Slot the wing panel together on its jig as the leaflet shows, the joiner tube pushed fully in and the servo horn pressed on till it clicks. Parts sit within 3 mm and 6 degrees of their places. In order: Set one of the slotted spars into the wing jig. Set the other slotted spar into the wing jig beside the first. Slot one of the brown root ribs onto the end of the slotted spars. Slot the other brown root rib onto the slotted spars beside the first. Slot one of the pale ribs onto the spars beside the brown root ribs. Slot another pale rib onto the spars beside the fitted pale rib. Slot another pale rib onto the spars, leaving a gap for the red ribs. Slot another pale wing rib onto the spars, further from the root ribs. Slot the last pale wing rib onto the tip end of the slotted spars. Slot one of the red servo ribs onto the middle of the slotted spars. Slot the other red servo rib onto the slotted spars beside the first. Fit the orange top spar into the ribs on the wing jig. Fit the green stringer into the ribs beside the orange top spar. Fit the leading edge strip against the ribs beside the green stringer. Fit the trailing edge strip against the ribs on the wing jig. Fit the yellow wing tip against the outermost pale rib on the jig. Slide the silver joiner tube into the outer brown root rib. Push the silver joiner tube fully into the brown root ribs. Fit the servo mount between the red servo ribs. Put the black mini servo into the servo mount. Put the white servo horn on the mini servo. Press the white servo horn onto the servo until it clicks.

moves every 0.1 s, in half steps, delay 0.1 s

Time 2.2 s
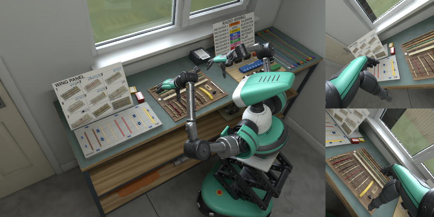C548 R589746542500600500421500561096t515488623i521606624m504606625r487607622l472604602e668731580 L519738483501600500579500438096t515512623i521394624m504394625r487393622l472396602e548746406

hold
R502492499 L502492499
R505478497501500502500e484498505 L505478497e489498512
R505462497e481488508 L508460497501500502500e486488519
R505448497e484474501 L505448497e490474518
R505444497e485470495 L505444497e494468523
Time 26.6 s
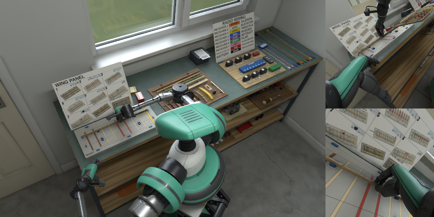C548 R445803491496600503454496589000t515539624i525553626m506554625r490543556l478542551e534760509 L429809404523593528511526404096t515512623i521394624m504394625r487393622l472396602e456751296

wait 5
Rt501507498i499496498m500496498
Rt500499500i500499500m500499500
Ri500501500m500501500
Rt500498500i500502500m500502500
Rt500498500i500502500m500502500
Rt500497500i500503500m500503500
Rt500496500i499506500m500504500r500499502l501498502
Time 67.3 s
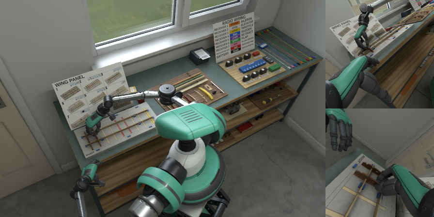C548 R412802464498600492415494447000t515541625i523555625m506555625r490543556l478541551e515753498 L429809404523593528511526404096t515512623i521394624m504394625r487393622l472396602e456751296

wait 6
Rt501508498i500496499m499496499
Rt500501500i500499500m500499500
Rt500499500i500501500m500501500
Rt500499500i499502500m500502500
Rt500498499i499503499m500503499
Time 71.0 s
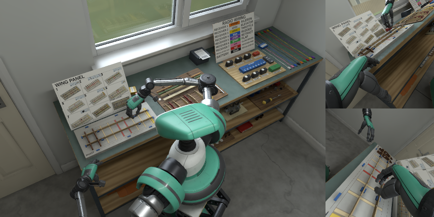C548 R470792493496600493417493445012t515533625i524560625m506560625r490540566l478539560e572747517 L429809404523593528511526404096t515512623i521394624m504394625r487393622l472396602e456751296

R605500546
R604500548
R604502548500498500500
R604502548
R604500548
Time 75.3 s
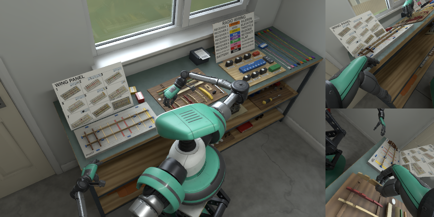C548 R520796517495600494418493443000t515540624i524554625m506555625r490540557l479540552e614741498 L429809404523593528511526404096t515512623i521394624m504394625r487393622l472396602e456751296

R411492458
R402498454r500502499l500501499
R402498454
R402498454501502503500
R402498452501504503500
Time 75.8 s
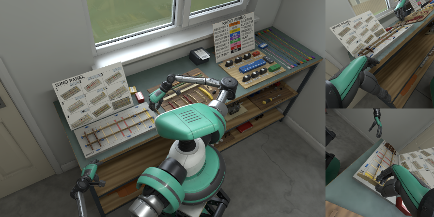C548 R494794504496600494417493444000t515540624i524554625m506555625r490543556l478542551e597744510 L429809404523593528511526404096t515512623i521394624m504394625r487393622l472396602e456751296

R402500452
R402500454e412510532
R402498454499502502500
R402498452
R404500453500502500500
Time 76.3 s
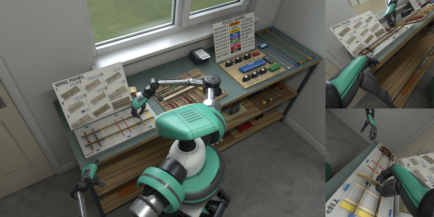C548 R471794492495600494416493446000t515540624i524554625m506555625r490543556l478542551e578747516 L429809404523593528511526404096t515512623i521394624m504394625r487393622l472396602e456751296

R404498455
R402498454502502501500
R402500454501504503500e403500493
R404500455e403496487
R404500455e402496478
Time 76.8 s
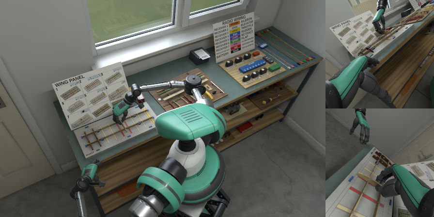C548 R446794479496600494415493447000t515540624i524554625m506555625r490543556l478542551e552749516 L429809404523593528511526404096t515512623i521394624m504394625r487393622l472396602e456751296

R409504457e406500473
R416504461502502501500
R439510474m500493496
R461508484
R481510493
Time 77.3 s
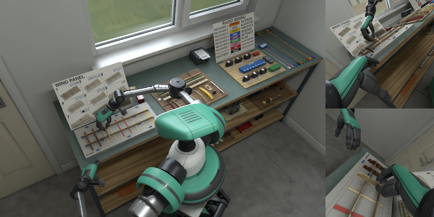C548 R426796469496600495415494448000t515540624i524554625m506554625r490543556l478542551e529749508 L429809404523593528511526404096t515512623i521394624m504394625r487393622l472396602e456751296

R492508499
R497504501
hold
hold
hold
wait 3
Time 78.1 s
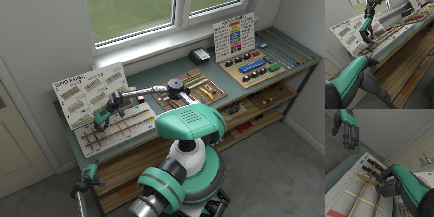C548 R424797468495600495415493448000t515540624i524554625m506554624r490543556l478542551e527750507 L429809404523593528511526404096t515512623i521394624m504394625r487393622l472396602e456751296

R498508499500502500500
R499516497
R501522498
R500520500
R500518500
R500514500
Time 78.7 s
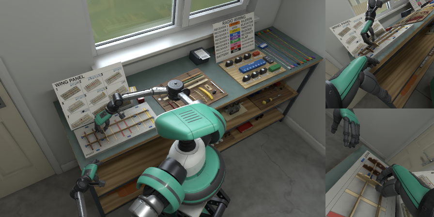C548 R424801468495600495414493449000t515540624i524554625m506554624r490543556l478542551e527752507 L429809404523593528511526404096t515512623i521394624m504394625r487393622l472396602e456751296

R500508500
R500502500
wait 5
Rt501507498i499496499m500497499
Rt500499500i500499500m500499500
Ri500501500m500501500
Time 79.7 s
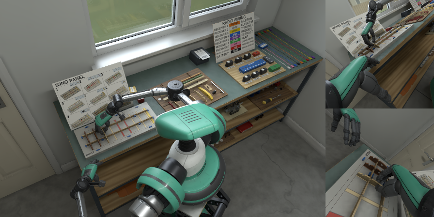C548 R424803468495600495414493449000t515540624i524554625m506555625r490543556l478542551e527753507 L429809404523593528511526404096t515512623i521394624m504394625r487393622l472396602e456751296

Rt500499500i500502500m500502500
Rt500499500i500503500m500503500
Rt500498500i500503500m500503500
hold
Rt500497500i500502500r500498502l500499501
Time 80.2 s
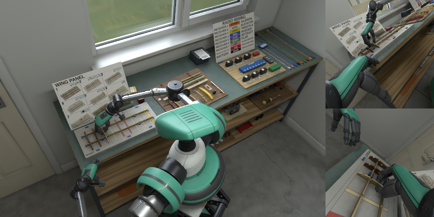C548 R424803468495600495414493449006t515537624i524558625m506558625r490543556l478542551e527753507 L429809404523593528511526404096t515512623i521394624m504394625r487393622l472396602e456751296

Rm500501500r500498506l501498505
Rt500498500m500501500r500500505l500498503
Rt500498500i500501500r500499503l501498506
Rr500500502
Rr500500502
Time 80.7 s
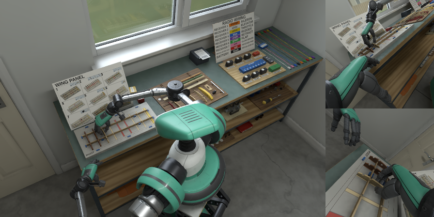C548 R424803468495600495414493449011t515534624i524559625m506560625r490541561l478540555e527753507 L429809404523593528511526404096t515512623i521394624m504394625r487393622l472396602e456751296

Rr500500502l500500502
R502494501m500501500r500500502
R502486501r500500502l500500501
R508470503r500500502
R518454509e517476510
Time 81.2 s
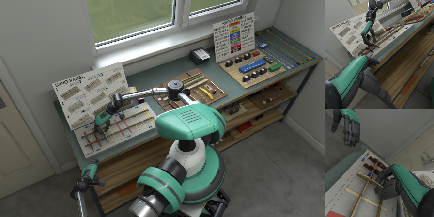C548 R424801468495600495414493449012t515533624i524560625m506560625r490541564l478539559e527752507 L429809404523593528511526404096t515512623i521394624m504394625r487393622l472396602e456751296

R543452522498500499500r500499501e543476522
R574464537e573484533
R594480546500498500500e593494536
R603490552e602498530
R605498552498498499500e607500521
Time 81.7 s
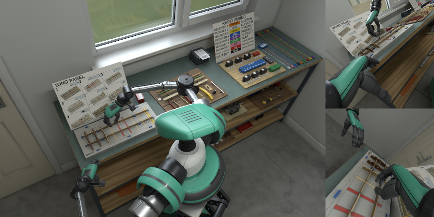C548 R440792477495600495415493448012t515533624i524560625m506561625r490540566l478539559e541748513 L429809404523593528511526404096t515512623i521394624m504394625r487393622l472396602e456751296

R603502550498498499500e606500512
R603500550e605498504
R605500552501498498500e603494497
R605500552499496497500
R605502552
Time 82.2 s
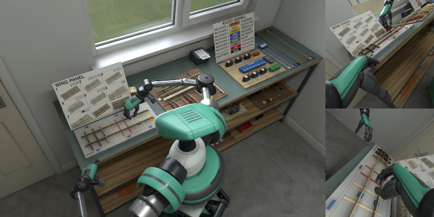C548 R467792491494600495415492447012t515533624i524560625m506561625r490540566l478539559e569747517 L429809404523593528511526404096t515512623i521394624m504394625r487393622l472396602e456751296

R603500552
R605500552500498500500
R605500550
R605500552
R605500552499498497500t501501500i499499500
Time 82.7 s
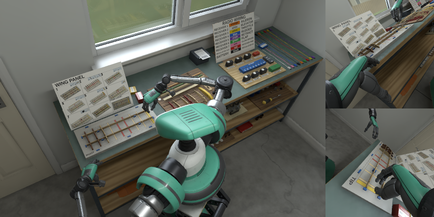C548 R493792505494600494416492446012t515533624i524560625m506561625r490540566l478539559e595744511 L429809404523593528511526404096t515512623i521394624m504394625r487393622l472396602e456751296

R605502552t501506498i499497499m500498499r500500499l500500499
R605502552501498498500t500501500i500499500m500499500r499500500l501500500
R605500552501496498500t500504499i500498499m500498499r500500499l500500499e552494457
R603504552t501506498i499497499m500497499r500500497l501500498
R599508550498498499500t500497501i500502501m500501501r500500501l500500501
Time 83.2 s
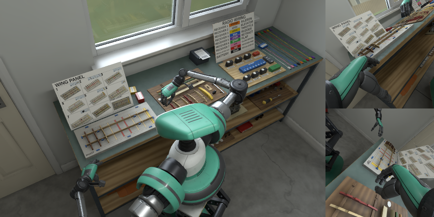C548 R522792521494600494418492444005t515538623i523557624m506558624r490540564l479539558e614741497 L429809404523593528511526404096t515512623i521394624m504394625r487393622l472396602e456751296

R583516542
R556524528t499494502i501503501r500500502
R531524515501498498500
R513518507
R504510501
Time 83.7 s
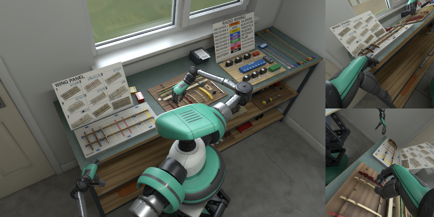C548 R535797528494600493418492443011t515534624i524560625m506560625r490540566l479539560e618740494 L429809404523593528511526404096t515512623i521394624m504394625r487393622l472396602e456751296

hold
hold
hold
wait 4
R500518500
R502534501
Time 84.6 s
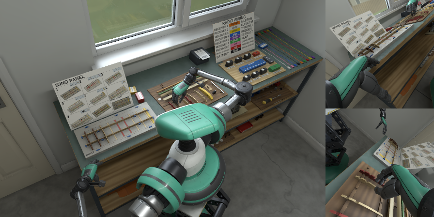C548 R535798528495600494418492443012t515534624i524560625m506560625r490540566l479539560e618740494 L429809404523593528511526404096t515512623i521394624m504394625r487393622l472396602e456751296

R502534501
R500524500t500503500i500497500m500497500
R498514499t500505500i500495500m500495500
R498504499m500495500
Rt500504500i500495500m500495500
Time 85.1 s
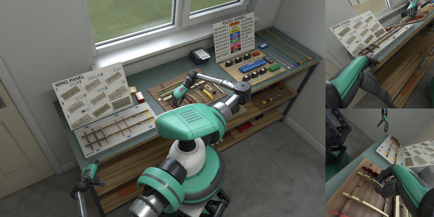C548 R535805528495600493418492443005t515537624i524557625m506557626r490540566l479539560e617740495 L429809404523593528511526404096t515512623i521394624m504394625r487393622l472396602e456751296

Rt500504500i500495500m500495500
Rt500503499i499498499m500498499
Rt501509497i498497498m500497497r500501498l500500498
Rt502515494i498494497m499494496r500500497l501500497
R500496500t502515494
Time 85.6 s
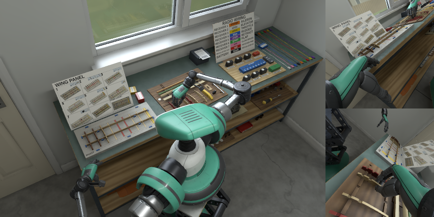C548 R535805528495600494418492443000t515539624i523554625m507554625r490540565l478539559e617740495 L429809404523593528511526404096t515512623i521394624m504394625r487393622l472396602e456751296

R500478500i499492497m499492496r500500497l501501497
R500460500r500500497
R501460498l501500498
R501470498m500493497r500500497l500500498
R500484500
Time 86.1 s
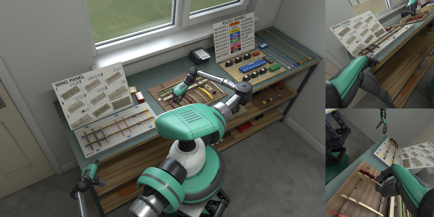C548 R535798527495600494418492443000t515540624i524554625m506554625r490540560l479539555e618739494 L429809404523593528511526404096t515512623i521394624m504394625r487393622l472396602e456751296

Rr500501497l500500498
hold
Rl500501498
R497498497r499501498
R478490490
R454484479
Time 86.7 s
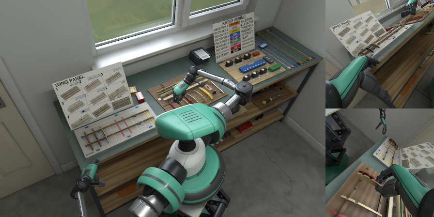C548 R535796527495600494418492443000t515540624i524554625m507554625r490541557l479541552e617739494 L429809404523593528511526404096t515512623i521394624m504394625r487393622l472396602e456751296

R427486466500502500500r500502499l500501499
R410492455
R400496452500502500500
R400498452500502500500
R400500452500504500500
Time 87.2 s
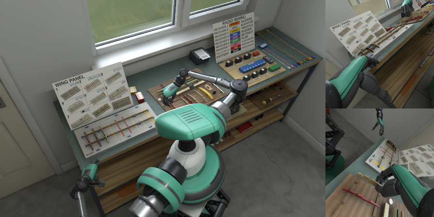C548 R514794517496600494417493444000t515540624i524554625m507554625r490543556l478542551e608741503 L429809404523593528511526404096t515512623i521394624m504394625r487393622l472396602e456751296

R400500452
R400498452499502502500
R399498449499502502500
R399500449e421514538
R400500452500502500500
